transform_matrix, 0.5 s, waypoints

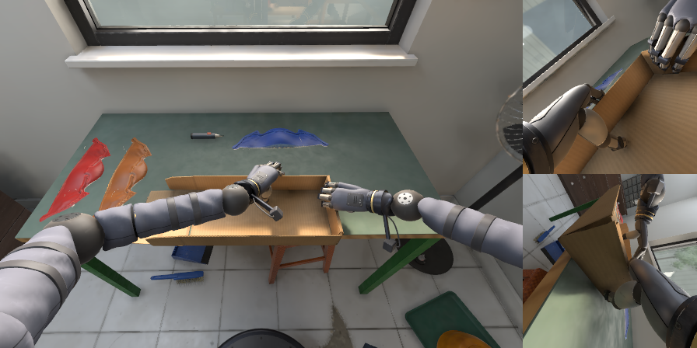R 528 -214 804, 58 14 -80, 3 98 20, 5, tips 14 43 123, 22 61 124, 4 64 123, -13 66 122, -29 69 110. L 578 -40 817, 35 -21 -91, -78 47 -41, 88, tips 18 2 124, 21 -99 126, 4 -102 126, -13 -103 122, -27 -101 104. Base. Head 0 50. Camera 121 0 1421, 65 0 -76, 0 -100 0
right matrix: -0.811 0.029 0.585 0.528 0.138 0.980 0.143 -0.214 -0.569 0.197 -0.798 0.804; gripper: 0.005; thumb: 0.014 0.043 0.123; index: 0.022 0.061 0.124; middle: 0.004 0.064 0.123; ring: -0.013 0.066 0.122; little: -0.029 0.069 0.110
left matrix: -0.520 -0.780 0.348 0.578 -0.854 0.474 -0.213 -0.040 0.002 -0.409 -0.913 0.817; gripper: 0.088; thumb: 0.018 0.002 0.124; index: 0.021 -0.099 0.126; middle: 0.004 -0.102 0.126; ring: -0.013 -0.103 0.122; little: -0.027 -0.101 0.104
base: 0.000 0.000 0.000
head: -0.002 0.874

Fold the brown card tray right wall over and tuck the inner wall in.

right matrix: -0.819 0.041 0.573 0.529 0.150 0.978 0.143 -0.216 -0.555 0.203 -0.807 0.777; gripper: 0.000; thumb: 0.017 0.057 0.117; index: 0.021 0.054 0.122; middle: 0.004 0.063 0.124; ring: -0.013 0.062 0.121; little: -0.028 0.066 0.109
left matrix: -0.519 -0.778 0.353 0.578 -0.855 0.474 -0.212 -0.038 -0.003 -0.412 -0.911 0.805; gripper: 0.090; thumb: 0.018 0.005 0.124; index: 0.022 -0.100 0.126; middle: 0.004 -0.101 0.125; little: -0.027 -0.102 0.103
